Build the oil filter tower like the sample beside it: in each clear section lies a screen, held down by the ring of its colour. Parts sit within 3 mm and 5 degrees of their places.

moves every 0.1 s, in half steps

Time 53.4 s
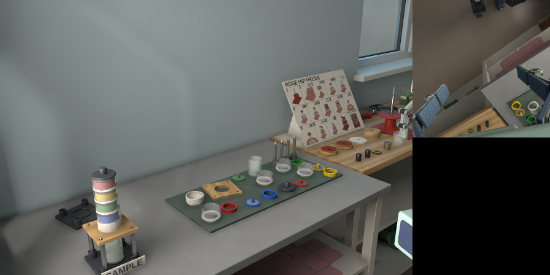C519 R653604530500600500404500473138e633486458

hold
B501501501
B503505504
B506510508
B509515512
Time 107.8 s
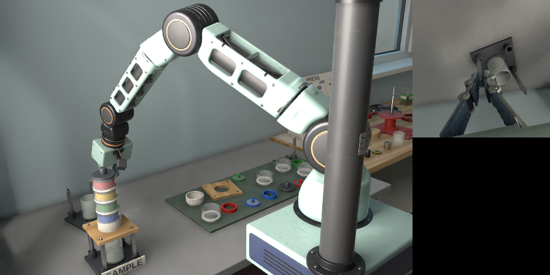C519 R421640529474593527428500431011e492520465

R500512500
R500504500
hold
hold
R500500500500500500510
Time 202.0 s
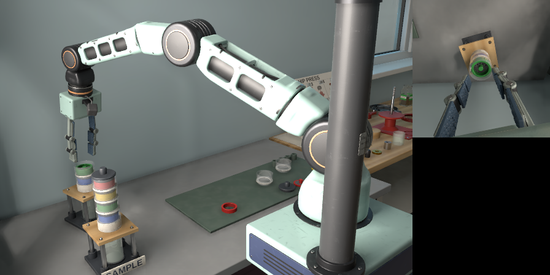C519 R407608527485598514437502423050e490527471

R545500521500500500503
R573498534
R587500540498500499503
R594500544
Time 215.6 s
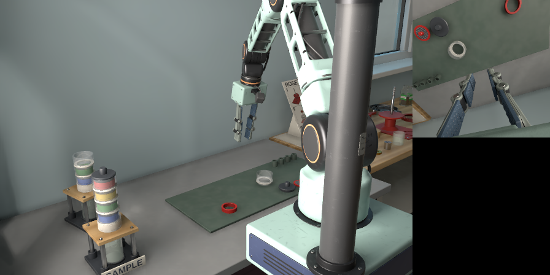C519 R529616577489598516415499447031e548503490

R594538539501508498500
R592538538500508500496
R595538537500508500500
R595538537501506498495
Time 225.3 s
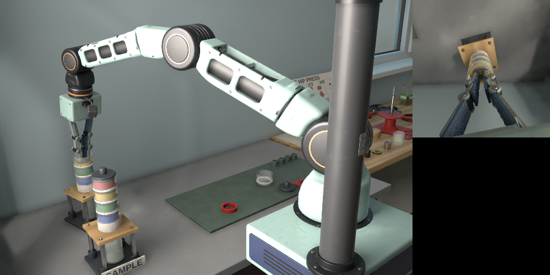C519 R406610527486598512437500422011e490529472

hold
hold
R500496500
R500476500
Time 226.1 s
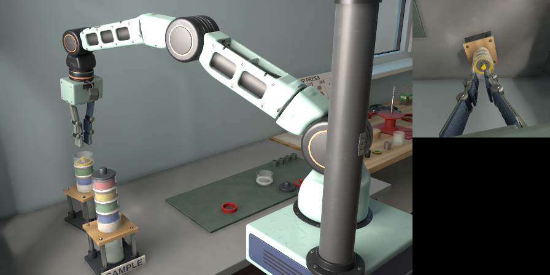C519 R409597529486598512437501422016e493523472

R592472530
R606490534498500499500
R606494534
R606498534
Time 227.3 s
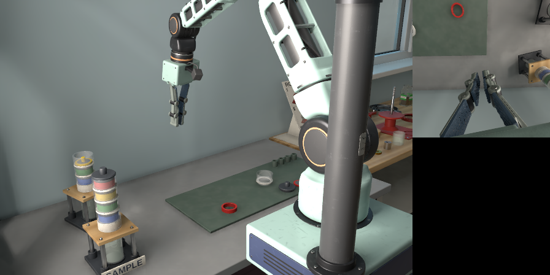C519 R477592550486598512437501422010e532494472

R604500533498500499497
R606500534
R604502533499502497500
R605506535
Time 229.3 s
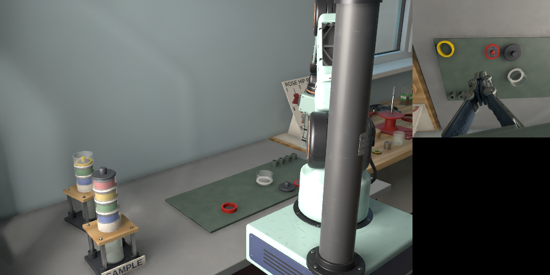C519 R581629584488599509437500422000e575520502

R589560528
R589558528
R584558528
R561552521
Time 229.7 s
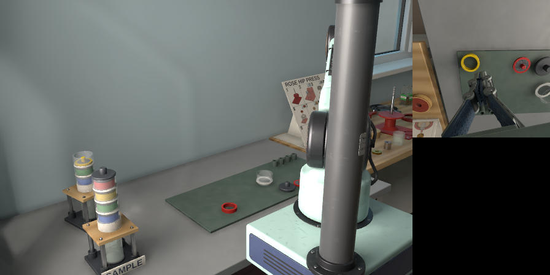C519 R603643591489599509437500422000e585537509

R533542511501500498500
R513524506
hold
hold
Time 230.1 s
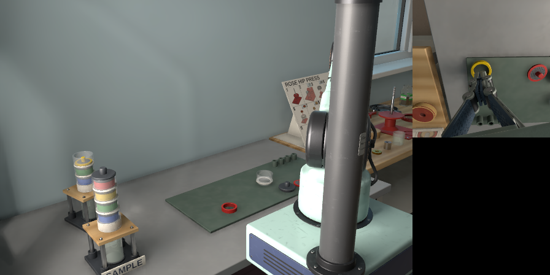C519 R607649593489599509437500422000e588545510

hold
hold
R500514500
R500528500
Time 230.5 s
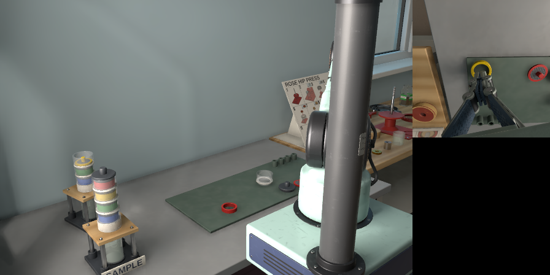C519 R607650593489599509437501422000e588545510

R498534499
R498526499
R501516498
R500508500500500500517
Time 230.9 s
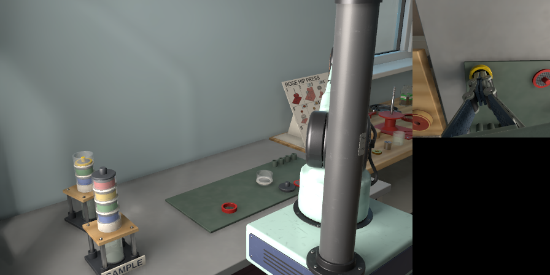C519 R607656592489599509437500422000e588548511

hold
hold
hold
hold
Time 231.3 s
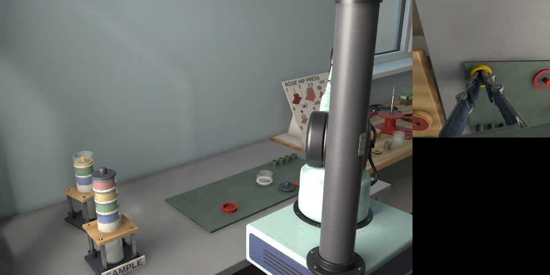C519 R607656592489599509437500422015e588548511

hold
R498474499
R488448497
R459436488e467430489
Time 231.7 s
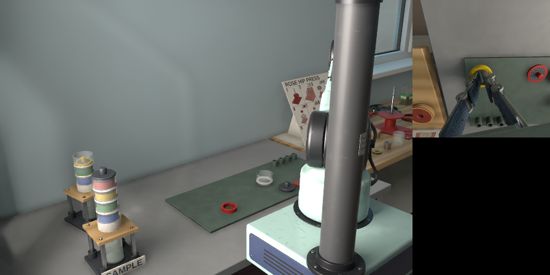C519 R605649592489599510437501422015e587544510

R428440475
R412446470498498499500
R409450469
R406454470
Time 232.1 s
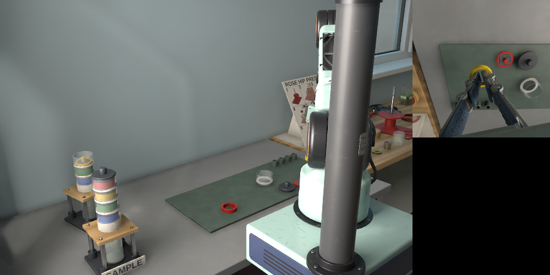C519 R586638586490599509438501422015e576526506

R404452469499498502500
R404452469
R406454470
R403454471497498501500
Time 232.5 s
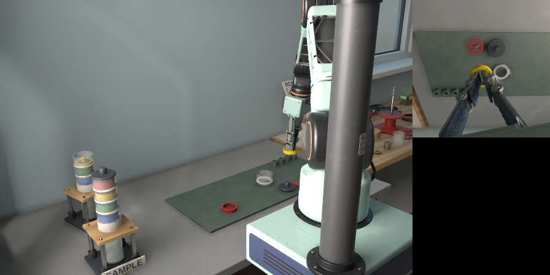C519 R565627579489599509439501421015e566512499

R404454469
R406454470500498500500
R408454470500498500500
R406452470
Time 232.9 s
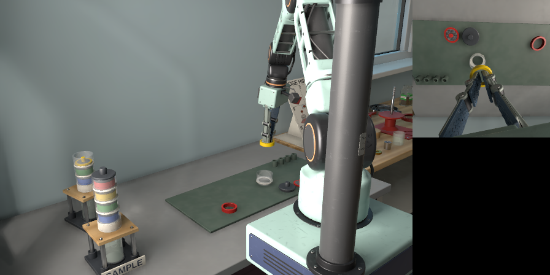C519 R544617572489599509440501420015e556503491

R406452470497498501500
R406454470499496502500
R403456471
R402462468498498499500
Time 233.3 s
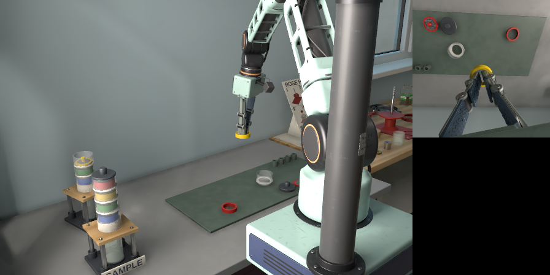C519 R523607565489599509441500419015e548497483

R401466467498498499500
R400470469500498500500
R398474468
R398480468500498500500
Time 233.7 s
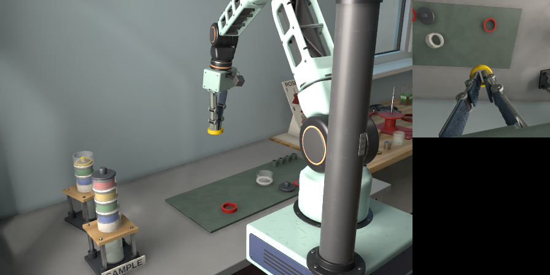C519 R501601558489599508442501418015e539495478

R398484468
R396488467499498502500
R396492467
R396498467500498500500
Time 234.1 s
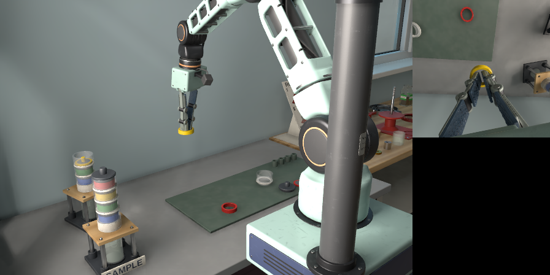C519 R478598551489599508443500418015e531496476

R396500467
R396500467502498501500
R396500467501496503500
R394500466
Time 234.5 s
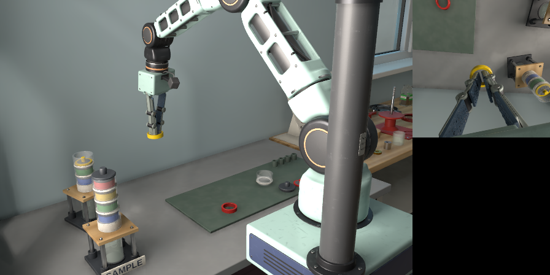C519 R455598543489599508445501416015e520501475

R394500466500498500500
R394500466500498500500
R396500467
R396500467499498502500
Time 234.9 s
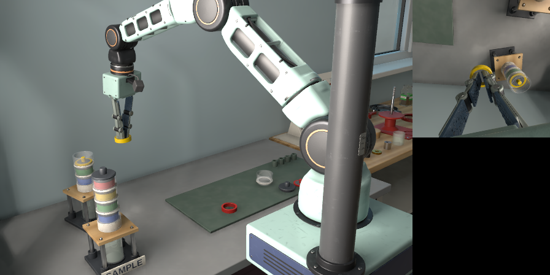C519 R432598536489599508446500416015e507510475

R394500466
R396502467502498501500
R402502470502498501500
R425512476
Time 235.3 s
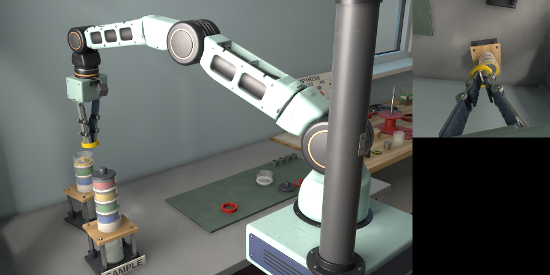C519 R410599529489599508447501415015e493527474

R453522487
R479518497
hold
R499502502
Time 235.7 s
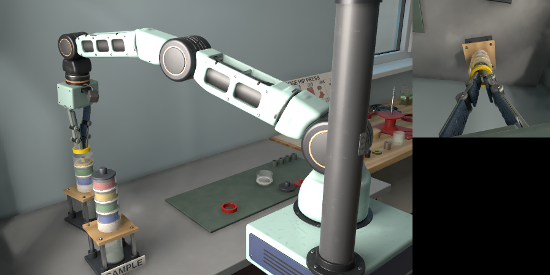C519 R406602528489599508447501415015e488535474

hold
hold
hold
R501506498499498502500
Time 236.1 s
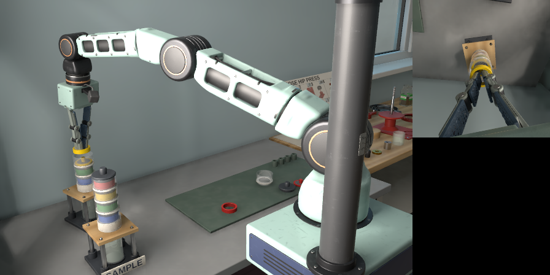C519 R406603528488599508447500415015e488535475

R503514499
R502516501
R500516500
R501518498
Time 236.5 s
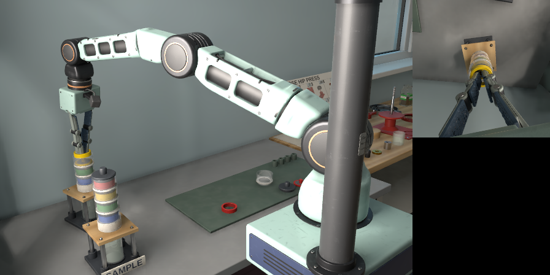C519 R407606527488599507448500415015e489534475

R501518498
R500512500
hold
hold
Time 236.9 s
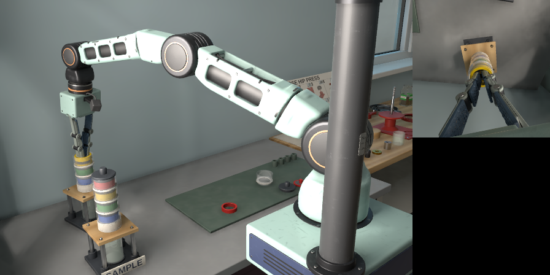C519 R407608527488599507448500415015e489533475

R500500500500500500491
R500500500500500500491
R500500500500500500492
hold
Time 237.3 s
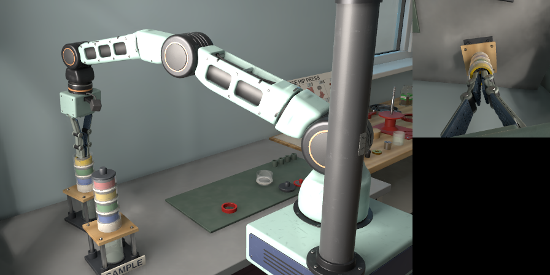C519 R407608527488599507448500415005e489533475

R500500500500500500495
hold
R498498499500500500515
R498484499
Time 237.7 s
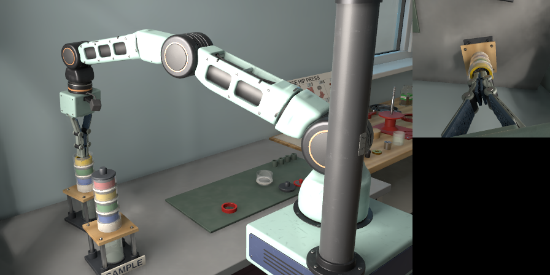C519 R407608527488599507448500415000e489533475

R500472500500500500540
R500466500500500500540
R500468500500500500528
R500482500
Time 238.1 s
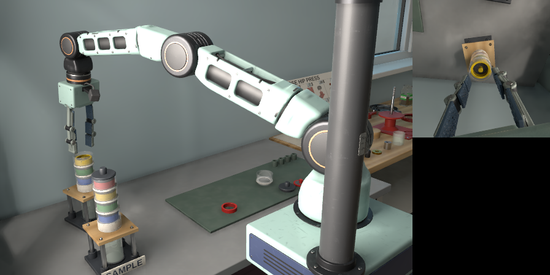C519 R406601527488599507448500415050e489533474

hold
hold
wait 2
R523500508
R547500517500502500503
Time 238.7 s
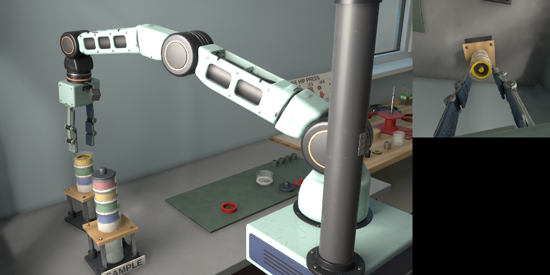C519 R408601528488599507448500415050e490531474

R573496527501504503500
R590498533501504503503
R599500535
R597500534500502500500
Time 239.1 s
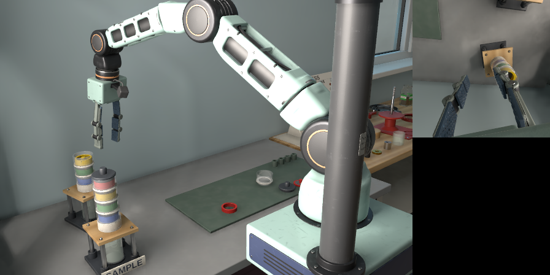C519 R426601535486599508446500416055e503514475

R597500534
R599500535500502500504
R599502535500504500500
R599502535
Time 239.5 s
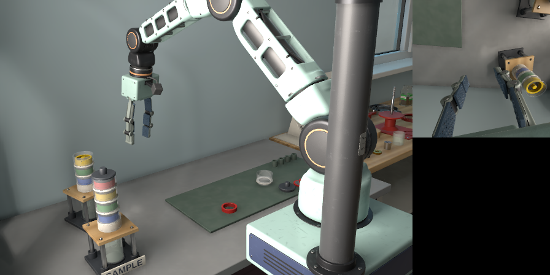C519 R448601543486599509444499417059e516504476

R597506534
R596510536500502500503
R594516535500504500500
R595520533
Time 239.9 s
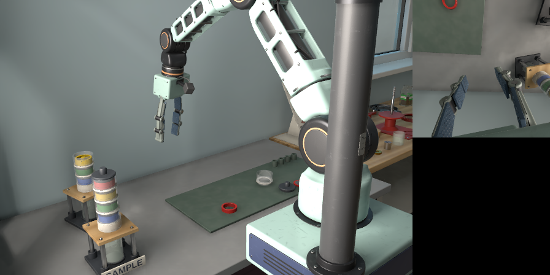C519 R469603550485598509443499418062e526499477

R594526535501502498500
R592530534500504500500e529498513
R590536533
R590540533500502500503
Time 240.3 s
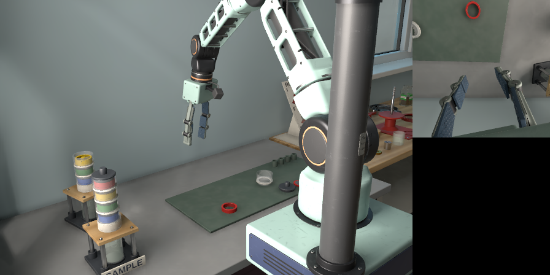C519 R487609557485598510441499419062e534499481

R589544532500502500500
R587548531
R585550531503502499500
R585548531503504499500
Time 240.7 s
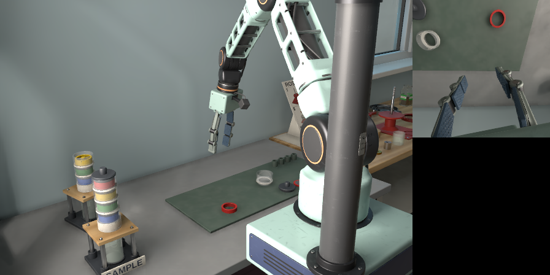C519 R509620565485598511440500420065e541502487

R587550531
R587550531500502500500
R587550531500502500500
R584548532502504501503
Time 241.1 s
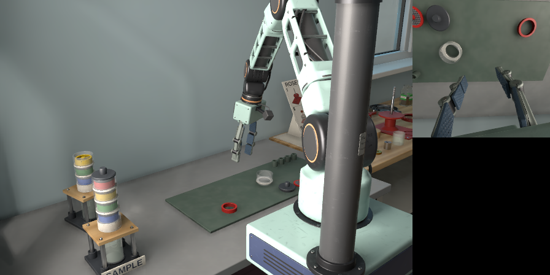C519 R528631572485598511439500421065e550508495

R585548531
R580548528
R556546522
R532540512
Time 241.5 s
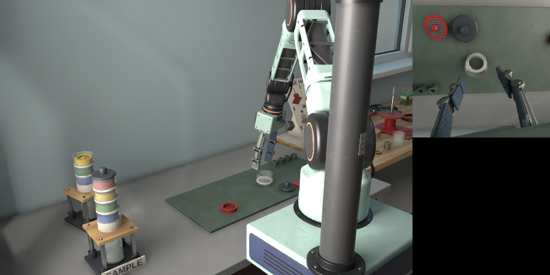C519 R544641578485598511438499422068e559516502

R513522506
R504506502
R500498500500502500500
hold
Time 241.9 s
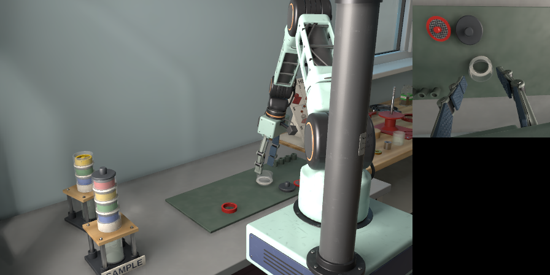C519 R546644578485598512437500422068e560518503

R500502500
R499516497
R497532497
R498536499
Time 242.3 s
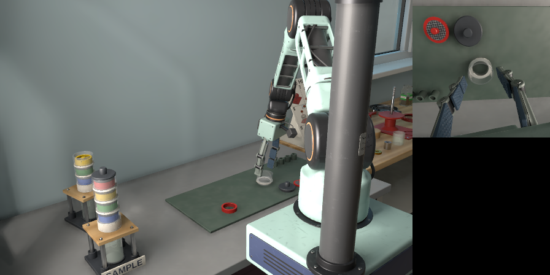C519 R546648578485598512437500422068e560520504

R500530500
R500520500
R500512500
hold
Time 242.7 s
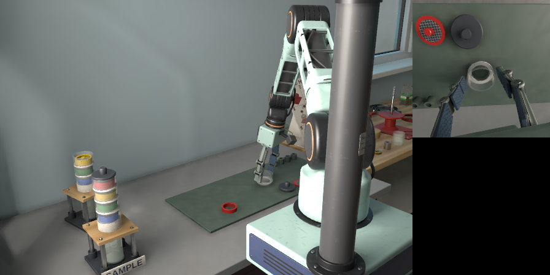C519 R546652578485598512437500422068e560523506

hold
R500500500500500500486
hold
hold
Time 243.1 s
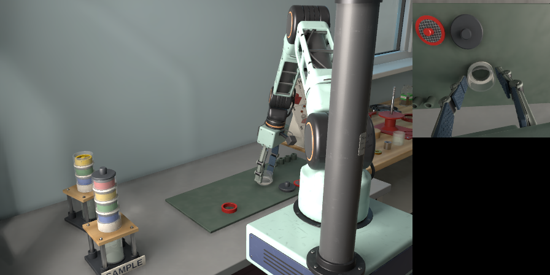C519 R546653578485598512437500422060e560523506

hold
hold
hold
R496474498
R489446495
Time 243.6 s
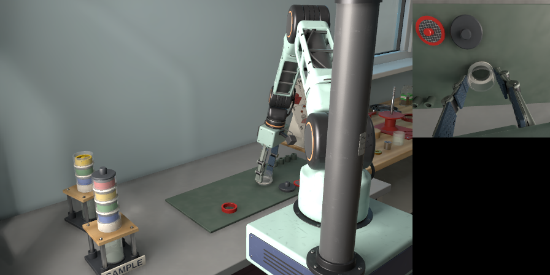C519 R545651578485598512437500422057e560521505

R463430485
R436430477
R420432472
R415436469500500500500
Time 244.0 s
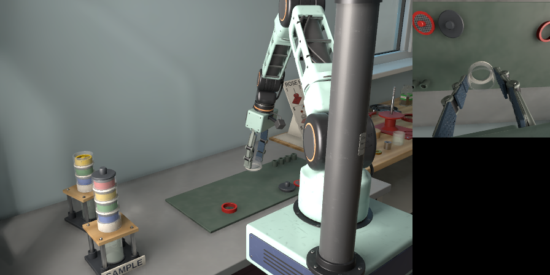C519 R533636574485598512437500422057e553511498

R413438469
R413440469
R415440469
R415440469
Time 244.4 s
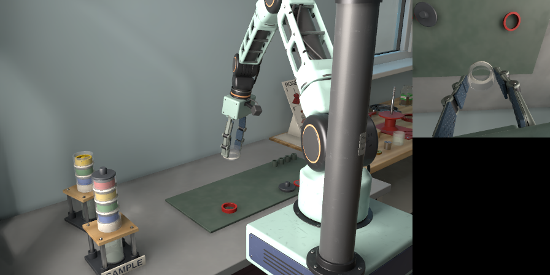C519 R514622567485598512437500423057e544502488

R413438469
R411438468
R411442470
R411448470
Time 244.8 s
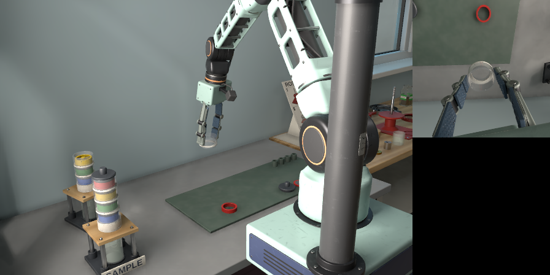C519 R495609560485598512437500422057e536498480

R409452469
R406456465
R401462465500500500500
R400470464
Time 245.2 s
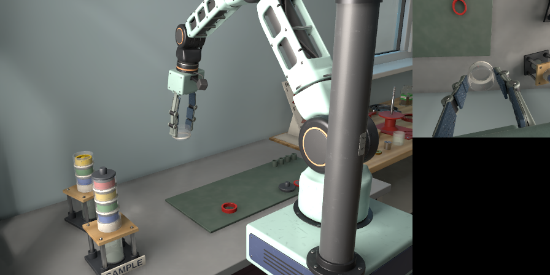C519 R474599552485598512437500422057e529497475

R398478464
R398484464
R397490465
R396496463
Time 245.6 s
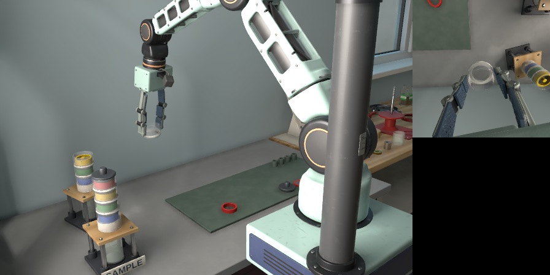C519 R452595544486598512437500422057e518501473

R394498462
R398500464
R395500465
R395500465
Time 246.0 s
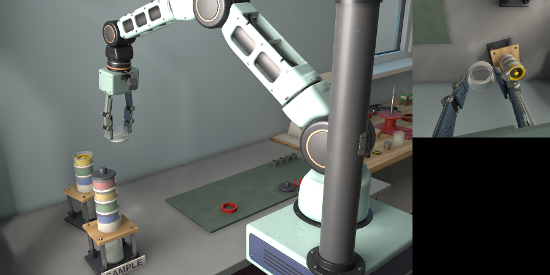C519 R429595536486598512437500422057e505510472

R396500463
R401502465
R428514475
R456522486
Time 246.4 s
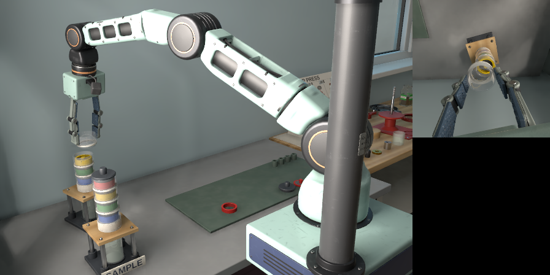C519 R409596528486598512437500422057e492525472

R480516495
R494508499
hold
hold
